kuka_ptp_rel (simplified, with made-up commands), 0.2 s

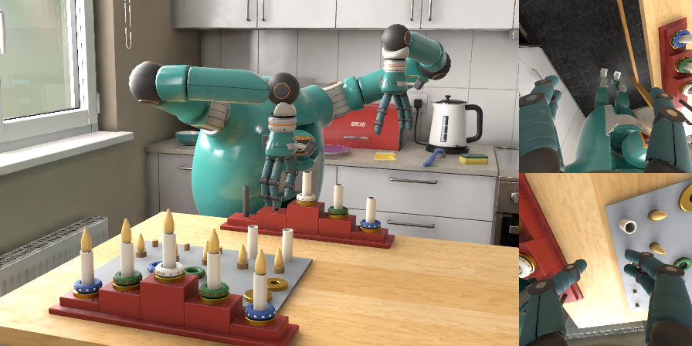R joints 101 83 -81 108 -74 87 -68, 434 -300 137, -1 1 -100, 40 -92 -1, 54, tips 0 -36 145, 12 35 147, -12 35 147. L joints 111 69 -62 117 -62 101 -1, 350 155 251, 1 0 -100, 19 -98 1, 126, tips 0 75 145, 12 -74 147, -12 -74 147. Torso joints 475. Base. Camera 1485 -1167 467, -78 60 -20, 61 79 1

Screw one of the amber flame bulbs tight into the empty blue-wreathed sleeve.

R: PTP_REL {A1 -3.05, A2 6.52, A3 0.25, A4 -0.51, A5 -0.45, A6 -0.44, A7 -7.53}
R: GRIP(54.4)
